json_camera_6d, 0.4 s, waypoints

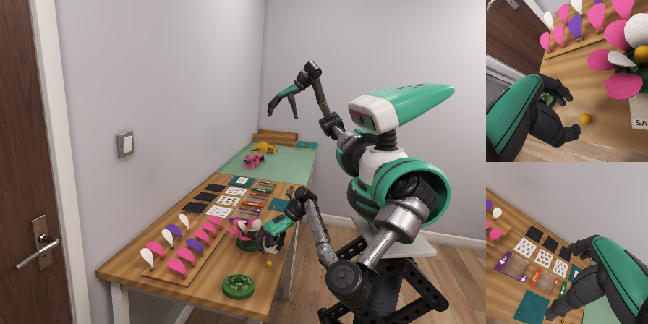R 172 -203 1390, -5 95 30, -95 -14 29, 96, tips 15 -12 123, 21 106 124, 4 106 125, -13 107 122, -28 104 102. L 97 300 1121, -5 95 30, 97 -2 24, 41, tips 15 -19 124, 24 -75 125, 6 -75 125, -10 -40 66, -22 -39 59. Base. Camera 695, 5 -95 -30
{"right": {"position": [0.172, -0.203, 1.390], "rotation": [-0.320, 0.266, -0.909, -0.946, -0.145, 0.291], "gripper": 0.096, "thumb": [0.015, -0.012, 0.123], "index": [0.021, 0.106, 0.124], "middle": [0.004, 0.106, 0.125], "ring": [-0.013, 0.107, 0.122], "little": [-0.028, 0.104, 0.102]}, "left": {"position": [0.097, 0.300, 1.121], "rotation": [-0.234, -0.302, 0.924, 0.971, -0.025, 0.238], "gripper": 0.041, "thumb": [0.015, -0.019, 0.124], "index": [0.024, -0.075, 0.125], "middle": [0.006, -0.075, 0.125], "ring": [-0.010, -0.040, 0.066], "little": [-0.022, -0.039, 0.059]}, "base": [0.000, 0.000, 0.000]}

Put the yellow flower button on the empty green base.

{"right": {"position": [0.172, -0.203, 1.390], "rotation": [-0.320, 0.266, -0.909, -0.946, -0.145, 0.291], "gripper": 0.096, "thumb": [0.015, -0.012, 0.123], "index": [0.021, 0.106, 0.124], "middle": [0.004, 0.106, 0.125], "ring": [-0.013, 0.107, 0.122], "little": [-0.028, 0.104, 0.102]}, "left": {"position": [0.091, 0.350, 1.135], "rotation": [-0.235, -0.293, 0.927, 0.971, -0.025, 0.238], "gripper": 0.032, "thumb": [0.016, -0.027, 0.123], "index": [0.023, -0.069, 0.125], "middle": [0.007, -0.069, 0.125], "ring": [-0.010, -0.040, 0.065], "little": [-0.022, -0.039, 0.059]}, "base": [0.000, 0.000, 0.000]}
